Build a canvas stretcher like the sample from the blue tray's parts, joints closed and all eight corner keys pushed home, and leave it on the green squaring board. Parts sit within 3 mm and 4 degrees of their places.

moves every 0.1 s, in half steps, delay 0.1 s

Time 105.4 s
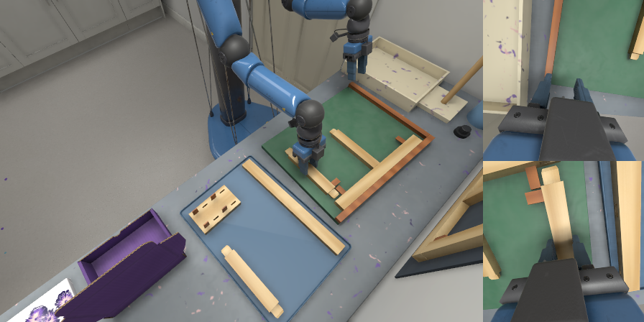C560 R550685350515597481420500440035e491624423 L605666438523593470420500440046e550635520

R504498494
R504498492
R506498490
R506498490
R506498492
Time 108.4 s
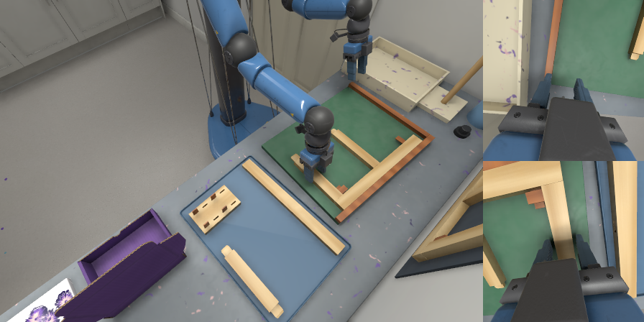C560 R554680344514597480420500440048e494621418 L605667438523593470420500440046e550635520

R427468561496500496500
R413480571496500496500
R413482573496498496500 L494498498
R413484573496498496500 L474500480
R413486573496500496500 L448500461
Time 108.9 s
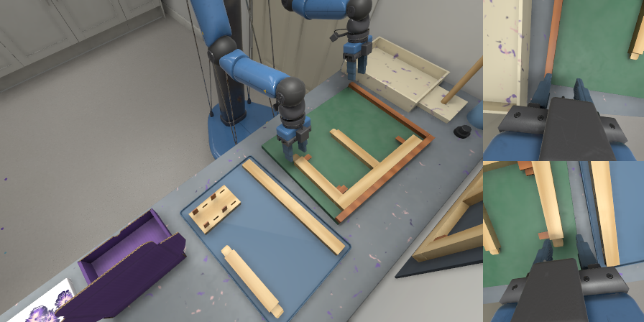C560 R534672361518595476420500440048e475633440 L604666437523593470420500440046e550635520

R413486573496500498500 L429500447
R413486573494500498500 L419500439
R415486569494500496500 L419500441
R423486565496500496500 L427498447
R441488551498500498500 L441500459
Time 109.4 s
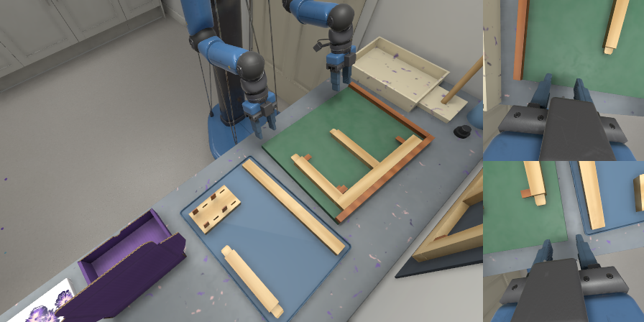C560 R513668378521593471420500440048e461635461 L586667424523593470420501440046e551635515

R456492537498500500500 L458500469500500502500
R478496520 L480500484
R494500506
L500500500
L500500500500500500500
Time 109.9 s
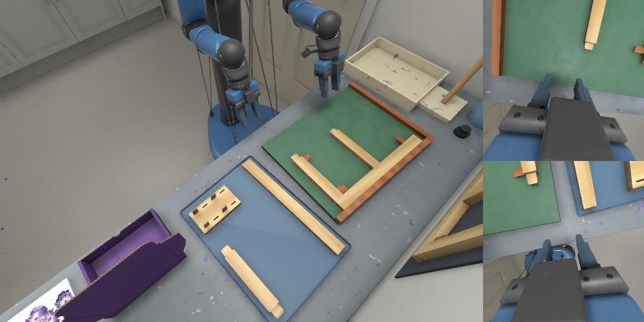C560 R503666387522593470420500440048e455633473 L576666417523593470420500440046e551634510

hold
B500497500
B501491500
B503485501
B504479502
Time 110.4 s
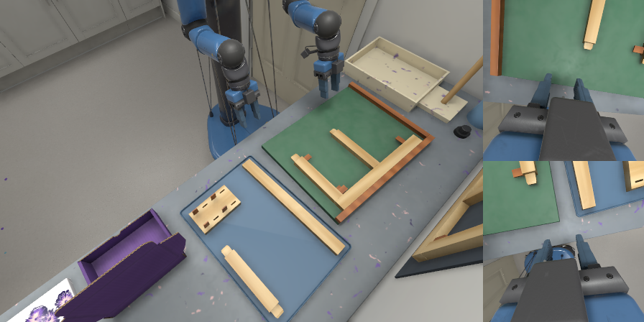C560 R502666386522593470420499440048e454633472 L575667416522593470420500440046e550634509

B505472502
B505466502
R498500498 B506462502
B507458503
B508453503
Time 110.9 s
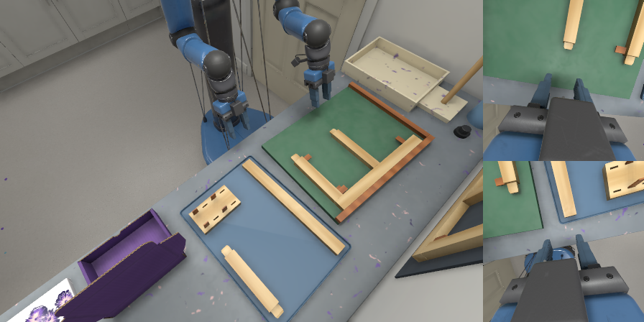C560 R492666374522593470421499439048e443633460 L564667405523593470421500439046e539634498

B509449503
B509445504
B510442504
B510439504
B511437504
